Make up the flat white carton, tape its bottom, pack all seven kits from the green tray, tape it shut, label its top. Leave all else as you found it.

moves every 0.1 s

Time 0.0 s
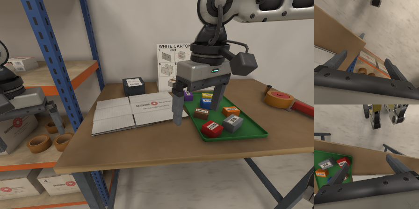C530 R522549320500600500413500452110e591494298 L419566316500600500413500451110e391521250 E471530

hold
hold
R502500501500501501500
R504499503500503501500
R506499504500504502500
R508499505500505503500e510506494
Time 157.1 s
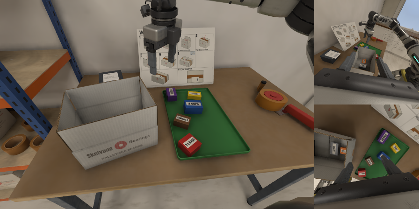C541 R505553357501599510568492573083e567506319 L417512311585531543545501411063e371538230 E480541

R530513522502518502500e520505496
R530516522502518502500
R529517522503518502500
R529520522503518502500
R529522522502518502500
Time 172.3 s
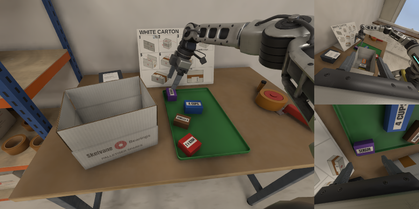C541 R515587387469595498510501401085e565524324 L417512311585531543545501411063e371538230 E480541

R502506504
R500501501500501500500
hold
hold
R500500500
R500503500
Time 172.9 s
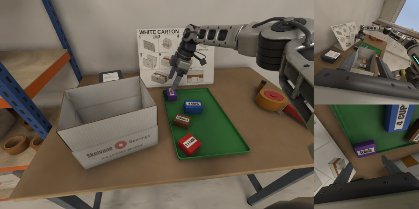C541 R515588388469595498506500400085e564525325 L417512311585531543545501411063e371538230 E480541

R500519500
R500535499
R500536499
R500526500
R500513500
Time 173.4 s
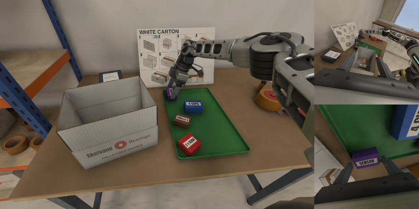C541 R515602387469595498506500400085e562532325 L417512311585531543545501411063e371538230 E480541

R500504500
R500500500
R500500500500500500488
hold
hold
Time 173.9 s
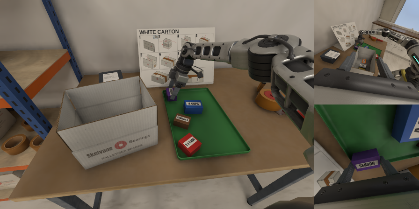C541 R515603387469595498506500400073e562533325 L417512311585531543545501411063e371538230 E480541

hold
R500500500500500500488
hold
hold
R500499500
R500496500
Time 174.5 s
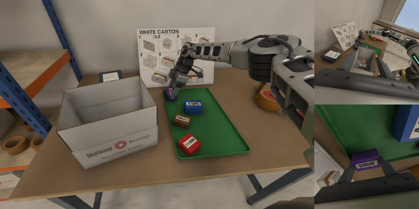C541 R515603387469595498506500400069e562533325 L417512311585531543545501411063e371538230 E480541

R500479500
R500461500e504476497
R500451500
R500454499
R500473499
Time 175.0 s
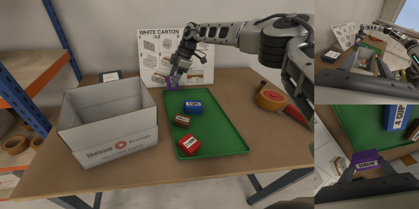C541 R515584387469595498506500400069e564523324 L417512311585531543545501411063e371538230 E480541

R500491500
hold
hold
R495478495498499501500
R490456490497497502500
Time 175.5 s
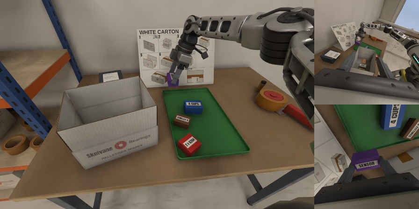C541 R515579386469595497507499400069e563520324 L417512311585531543545500411063e371538229 E480541

R482449484497497502500
R477456478497497502500
R471462473497497502500
R467467470497497502500
R464473468497497501500
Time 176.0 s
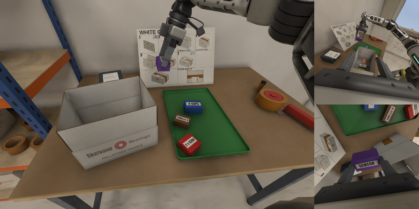C541 R501556374466593490513494401069e562509321 L417512311585531543545501411063e371538230 E480541

R463478466498497501500
R461482465499496501500
R460486464499497501500
R459492463499497501500e486487495
R460496463500497501500
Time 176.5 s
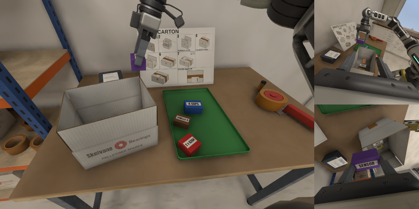C541 R480547355465593486519492402069e556502319 L417512311585531543545501411063e371538230 E480541

R460499464500496500500
R460502464501496500500
R460507464501496500500
R461509464502496500500
R461513464502496500500
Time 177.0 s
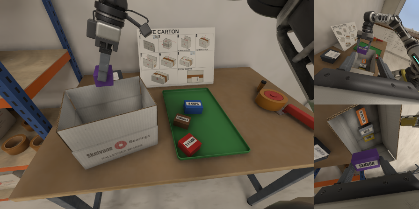C541 R458549335467593485526494403069e543498317 L417512311585531543545501411063e371538230 E480541

R463517465503495499500
R466523468504493498500
R470527473505492498500
R482535484504494499500
R494541495
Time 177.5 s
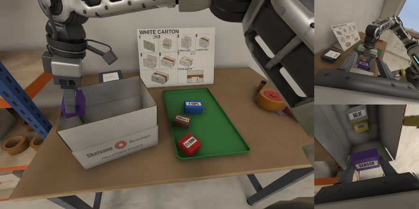C541 R442561321471595488536500407069e528500315 L417512311585531543545501411063e372538230 E480541

R500544500500500500500
R501545500
R500545500
R501544501
R501542501
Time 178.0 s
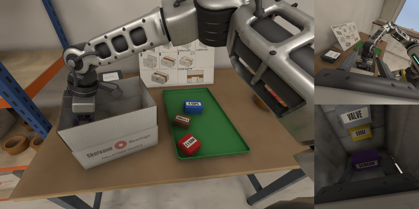C541 R441585320471595489537500407069e524511318 L417512311585531543545501411063e371538230 E480541

R500538500
R500531500
R500522500500500500510
R500512500500500500503
R500504500500500500504
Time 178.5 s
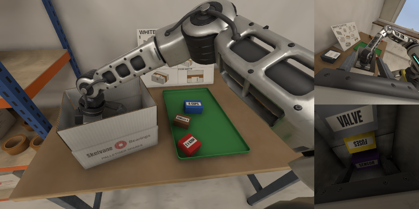C541 R441602320471595488537500407078e522519319 L417512311585531543545501411063e371538230 E480541

hold
hold
hold
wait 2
R500498500
R500495500
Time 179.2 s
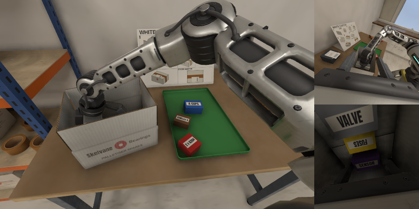C541 R441602320471595489537500407083e522519319 L417512311585531543545501411063e371538230 E480541

R500482500
R500468500
R500458500
R500455499
R500454500500500500500
